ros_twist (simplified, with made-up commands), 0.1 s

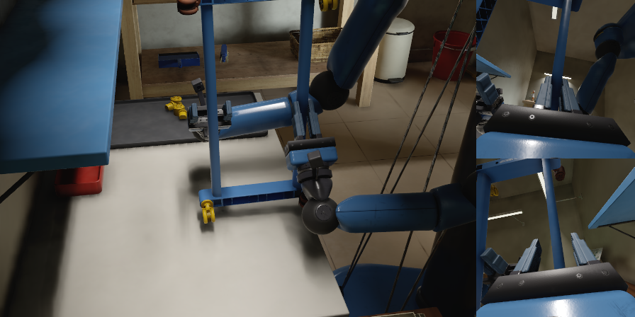R 553 -145 268, 16 75 64, 98 -21 0, 60. L 380 -69 277, -14 -74 65, -98 20 2, 19. Base. Camera 841 773 801, -29 -77 -56, -94 35 0

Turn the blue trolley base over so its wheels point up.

right_twist: {linear: {x: -0.034, y: -0.169, z: -0.131}, angular: {x: -0.09, y: 0.13, z: -0.05}}
right_gripper: {position: 0.060}
left_twist: {linear: {x: 0.002, y: -0.001, z: 0.002}, angular: {x: 0.30, y: -0.06, z: 0.00}}
left_gripper: {position: 0.000}
cmd_vel: {linear: {x: 0.000, y: 0.000}, angular: {z: 0.00}}
